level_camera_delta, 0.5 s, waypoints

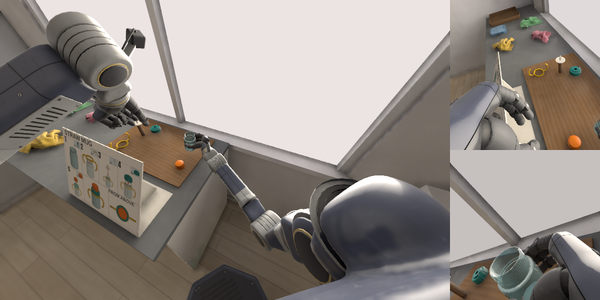R -179 524 582, -90 24 35, 37 0 93, 53, tips 15 14 124, 21 83 125, 4 83 125, -13 81 121, -27 79 109. L -244 245 357, 16 92 35, 94 -4 -34, 28, tips 15 -26 124, 24 -68 125, 6 -69 125, -10 -40 66, -22 -39 59. Base. Head -27 45. Camera 618, 0 71 70, 100 0 0

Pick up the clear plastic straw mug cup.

R500474500500500500485t501523496i500486499m500492499r500498500l500499500 L500500500500500500501t500501501i500500500m500500500r500500500l500500500 B500500500
